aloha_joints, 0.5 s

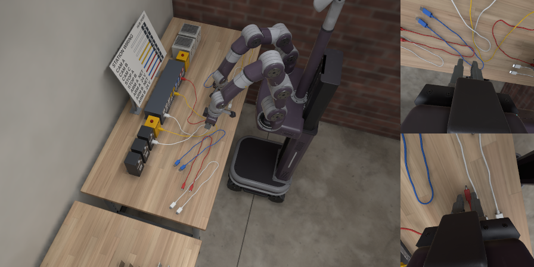R joints -37 27 36 91 -21 43 154, 355 -37 29, -5 -34 -94, -98 18 -1, 20. L joints 26 1 12 128 11 28 -35, 352 308 180, 21 0 -98, 1 -100 0, 21. Torso joints 709. Base. Camera 133 1184 1551, 15 -50 -85, -96 -29 0
[0.451, 0.021, 0.207, 2.234, 0.190, 0.492, -0.605, 0.22, -0.638, 0.469, 0.624, 1.585, -0.363, 0.753, 2.696, 0.21, 0.709, 0.000, 0.000, 0.000]

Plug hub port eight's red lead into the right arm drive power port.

[0.451, 0.021, 0.207, 2.234, 0.190, 0.492, -0.605, 0.22, -0.637, 0.499, 0.637, 1.567, -0.375, 0.728, 2.708, 0.21, 0.709, 0.000, 0.000, 0.000]
